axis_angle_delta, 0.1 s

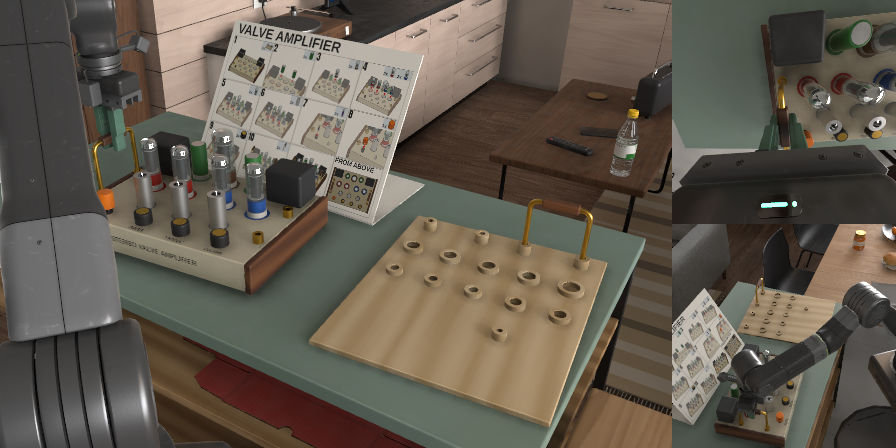R -46 670 142, 0 0 -100, 85 -52 0, 13. Base. Camera 233 -451 610, 7 87 -49, 100 -8 1

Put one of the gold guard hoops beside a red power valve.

position: 0.0 0.1 0.0; rotation: 0.63 0.20 -0.75 0.1; gripper: 2.8
base: 0.0 0.0 0.0
